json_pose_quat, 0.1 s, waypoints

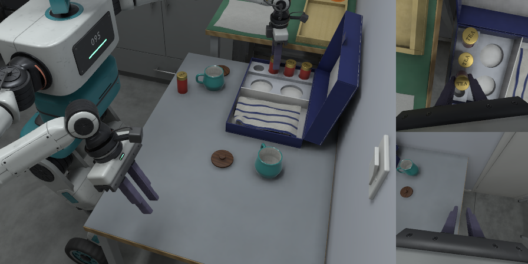R 451 -360 219, 42 1 -91, 0 -100 -1, 26. L 608 472 69, 5 1 -100, 32 -95 0, 39. Base. Camera 717 -773 945, -23 65 -72, 95 32 -1
{"right": {"position": [0.451, -0.360, 0.219], "rotation": [0.003, -0.976, -0.001, -0.216], "gripper": 0.026}, "left": {"position": [0.608, 0.472, 0.069], "rotation": [0.003, -0.987, -0.160, -0.025], "gripper": 0.039}, "base": [0.000, 0.000, 0.000]}

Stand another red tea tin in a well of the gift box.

{"right": {"rotation": [0.002, -0.977, -0.002, -0.213]}, "left": {"position": [0.608, 0.472, 0.064], "gripper": 0.000}, "base": [-0.001, 0.000, 0.000]}
